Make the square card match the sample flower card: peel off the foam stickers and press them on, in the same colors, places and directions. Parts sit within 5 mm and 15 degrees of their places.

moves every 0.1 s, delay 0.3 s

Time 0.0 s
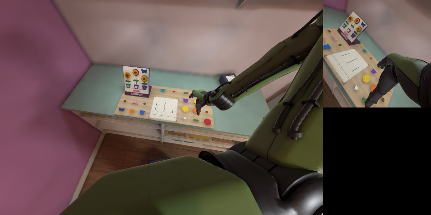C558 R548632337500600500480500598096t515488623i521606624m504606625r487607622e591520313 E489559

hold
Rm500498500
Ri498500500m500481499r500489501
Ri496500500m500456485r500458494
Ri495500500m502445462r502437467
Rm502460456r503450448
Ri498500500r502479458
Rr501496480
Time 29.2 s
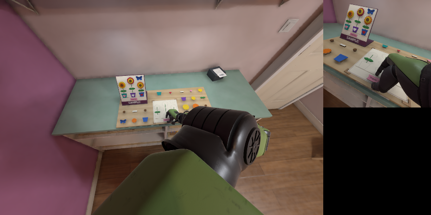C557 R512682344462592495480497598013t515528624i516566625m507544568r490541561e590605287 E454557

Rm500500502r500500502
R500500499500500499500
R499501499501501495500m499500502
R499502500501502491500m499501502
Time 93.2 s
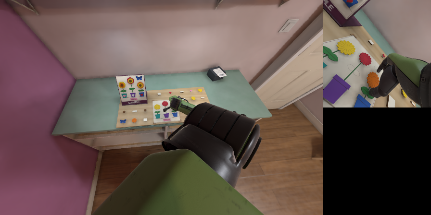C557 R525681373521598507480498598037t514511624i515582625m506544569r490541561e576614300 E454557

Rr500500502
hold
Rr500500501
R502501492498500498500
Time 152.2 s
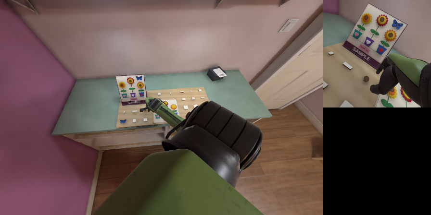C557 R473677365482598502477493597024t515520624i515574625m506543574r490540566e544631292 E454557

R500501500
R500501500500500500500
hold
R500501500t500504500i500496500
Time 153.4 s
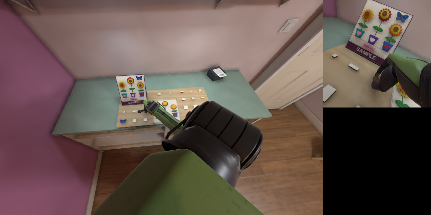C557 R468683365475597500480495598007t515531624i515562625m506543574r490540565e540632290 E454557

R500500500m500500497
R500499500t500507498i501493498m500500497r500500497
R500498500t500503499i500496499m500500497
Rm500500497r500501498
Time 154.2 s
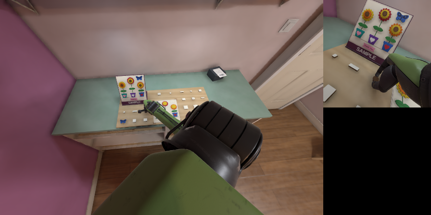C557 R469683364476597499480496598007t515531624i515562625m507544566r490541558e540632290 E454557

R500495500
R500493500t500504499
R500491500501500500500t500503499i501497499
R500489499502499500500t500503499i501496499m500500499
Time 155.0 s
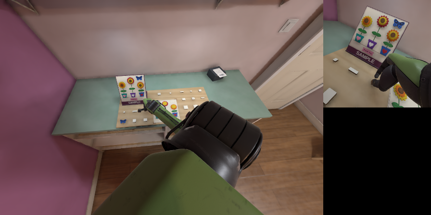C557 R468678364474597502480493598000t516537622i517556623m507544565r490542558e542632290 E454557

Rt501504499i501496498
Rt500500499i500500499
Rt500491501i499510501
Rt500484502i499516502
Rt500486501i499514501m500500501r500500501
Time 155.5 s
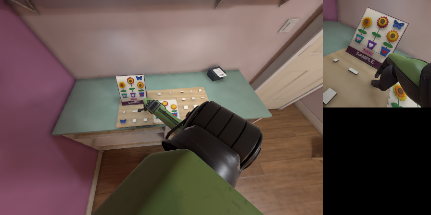C557 R469677365475597502480493598000t515536624i516557624m507543574r490541565e542632290 E454557

Rt500492500
hold
hold
hold
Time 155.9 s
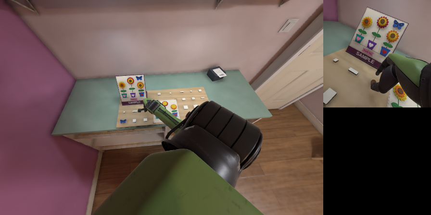C557 R469677365475597502480493598019t515523625i515571625m507543574r490541566e542632290 E454557

R500504500499501500500
R500507500
R499505500
hold
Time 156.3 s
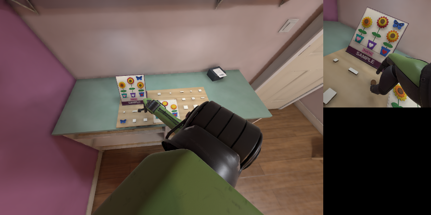C557 R469678365475597502480493598023t515520624i515574625m507543575r490541566e542632290 E454557

hold
hold
R500508500499500499500t500509500i500492500
R500515500498500499500t500513500i501488500
R500511500t500512500i501488500
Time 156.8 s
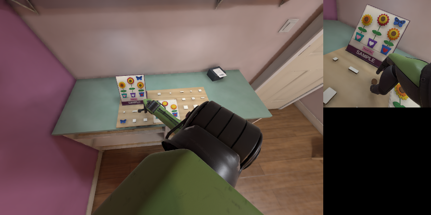C557 R468679365474597501480494598023t515520624i515574625m507543575r490541566e541632290 E454557

Rt500503499i500496499m499500499r500500499
Rt501507498i501493498m500500497r500500498
Rt501512496i502487496r500500497
Rt501514496i502486495m500500497r500500497
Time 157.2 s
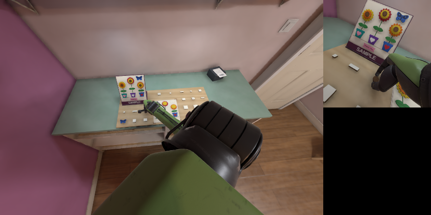C557 R468683365475597500480495598008t515530625i516563626m507543575r490541566e540632290 E454557

Rt501514496i502486495m500500497r500500497
Rm500500497r500500497
Rm500500497r500500497
Rm500500497r500500497
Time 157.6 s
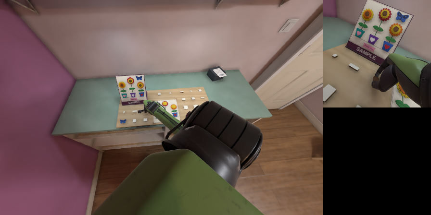C557 R468683364475597499480496598006t516532624i516562625m506543571r490541563e540632290 E454557

R500500500
R500499500t500514496m500500497r500501497
hold
R500498500t500509497i501491497m500500497
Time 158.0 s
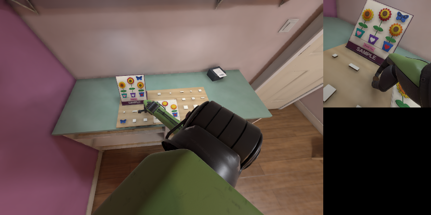C557 R468683365475597499480496598006t516532624i516562625m507544567r490541559e540632290 E454557

Rt500505499i500495499m500501498r500501499
R500498501
R500498501m500501500r500501500
hold
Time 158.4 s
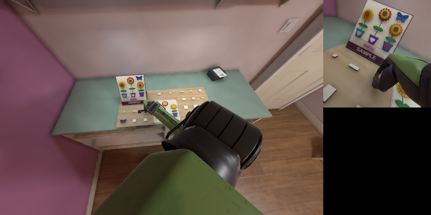C557 R468683364476597499480496598006t515532624i516562625m507544564r490542557e540632290 E454557

R500499500
R500498499
R500498499501500500500
R500496500
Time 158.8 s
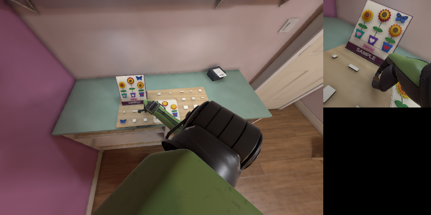C557 R468682365476597500480495598007t515532624i515563625m507545564r490543556e540632290 E454557

R500493500501500501500
R500490500501500501500
R500490499501500500500
R500493499501499500500
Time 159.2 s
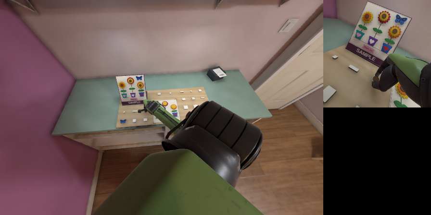C557 R468681365475597500480495598007t515532624i515563625m507545564r490543557e541632290 E454557

hold
hold
hold
R507498503501500498500t500504499i501495499m500500501r500500501
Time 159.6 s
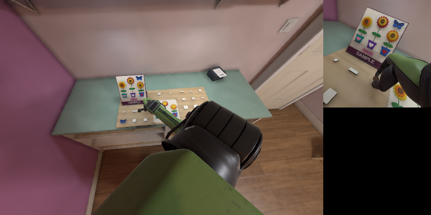C557 R468677364474597502480493598007t515532624i515563625m507545564r490543557e542632290 E454557

R514496506502500496500t500502499i500496499m500499502r500499502
R522496509503499494500m500499503r500499503
R529496512503499492500
R537497516503499489500t501504499i501496499m500500502
R544499519503500486500
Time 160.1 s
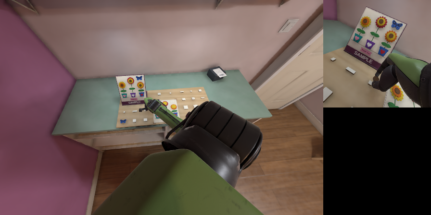C557 R472677366477597503479492597007t515531624i515563625m507544564r490542557e544631291 E454557

R546500520503500485500
R544501520502501486500
R537504517501502489500
R529507514500503492500
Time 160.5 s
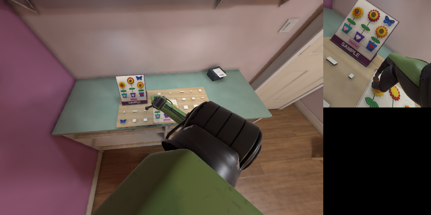C557 R487676372493599508477491597007t515531624i516563625m507544567r490542560e554627297 E454557

R519509509499503494500t500503499m500500501r500499501
R511510505498503497500
R505506502t500503500
R502502501i500497499
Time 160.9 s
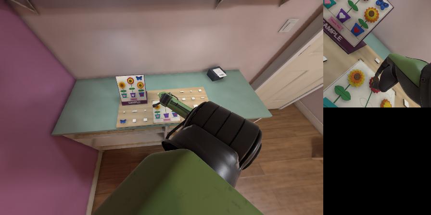C557 R504678380510599509478493597007t515531624i516563625m507544567r490542560e560622302 E454557

hold
hold
hold
R499500500t500502500i500498500
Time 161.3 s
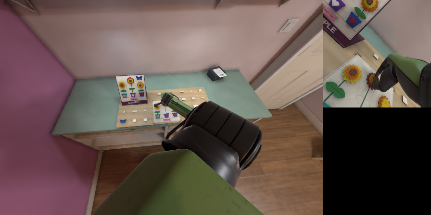C557 R507681381512599507480495598008t515531624i516562625m507544568r490541561e560622303 E454557

R499501500t500499500i500499500
Rt500498500i500501500
Rt500497500i500503500
Rt500496500i500504500
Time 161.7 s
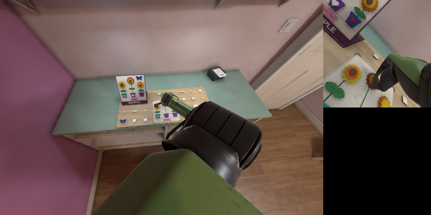C557 R507681381512599507480495598008t515531625i515563625m507544568r490541561e560622303 E454557

Rt500496500m500500501r500500501
R500495498i500502500m500500502r500500503
R500490496501499499500r500499504
R501491497m499500502r500499504
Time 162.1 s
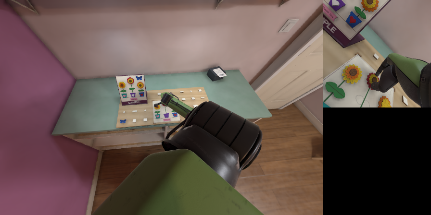C557 R507681381512599507480495598013t515527625i515566625m507544568r490541561e560622303 E454557

Ri499501500m499500502
Rm500500502
R499501499m500500502
Rm500500502
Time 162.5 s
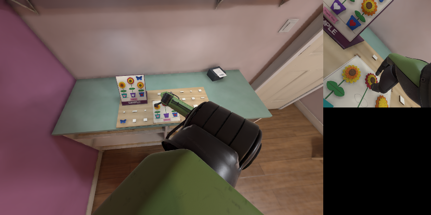C557 R507678380513599508479495598016t515525625i515568625m506544570r490540565e561621303 E454557

Rm500500502
R501501497498500497500m500500502
R502502491494501492500
R502505489492501491500
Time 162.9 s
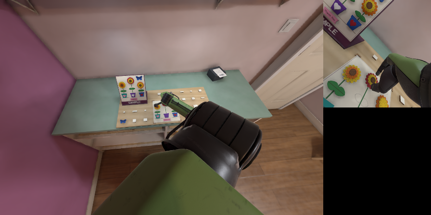C557 R507678380513599508479495598016t515525625i515569625m506543573r490540566e561621303 E454557

R500509494495501495500
R500509498
R501506499499500500500
hold
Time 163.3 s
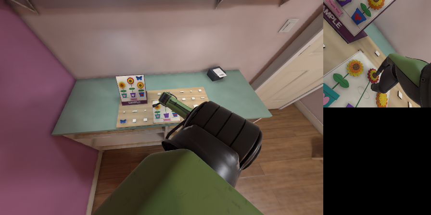C557 R508680376522597500480505598016t515525625i515569625m506543574r490540566e558623303 E454557

hold
R500497499500500499500t500495500i501506501
R502490499501500499500i501507501
R513488500503500499500
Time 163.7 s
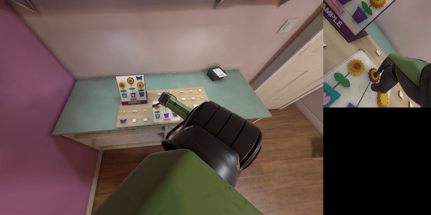C557 R508680377522597500480504598016t515525625i515568625m506543574r490540566e557623303 E454557

R526491499504501498500i499501500
R538495498504502497500
R545497499504502496500
R548499499504502496500
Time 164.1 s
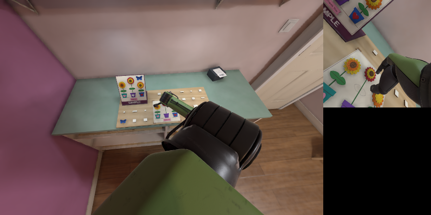C557 R513677376524597503481502598024t515520625i516574626m506543574r490540566e561622303 E454557

R548500500503502496500
R549500500502502495500
R549500500502502494500
R549500499501501494500
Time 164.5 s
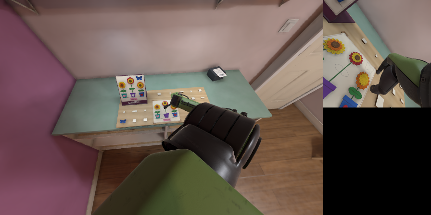C557 R532676376529595508484497599024t515520625i515574626m506543574r490540566e577611304 E454557

R549500500501501494500
R549500500500502495500
R549501500500503495500
R549501500499503495500
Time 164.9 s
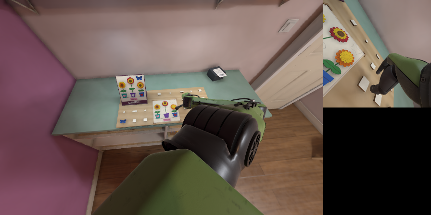C557 R554676376537592509485496599024t515520625i515574626m506543574r490540566e589595307 E454557

R548502500499503496500
R542504499499505499500
R535506499500506502500
R527507499500506504500
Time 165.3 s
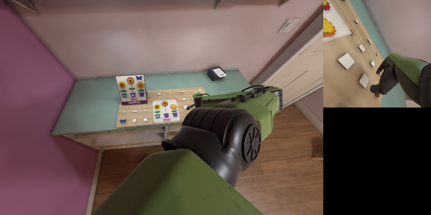C557 R575676376544589508489497599024t515520625i515574626m506543574r490540566e594581312 E454557

R519507499500505504500
R509504499500503503500
R502501500
hold
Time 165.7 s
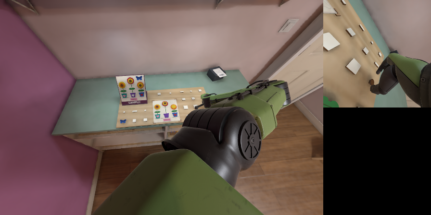C557 R589679376541591504497497600024t515520625i515574626m506543574r490540566e596575314 E454557

hold
R500508500500502502500t500510500i500489500
R501514500501503503500t500514500i501485500
R501511500500502502500t500510499i501492499
Rt501506499i501492498m500500499
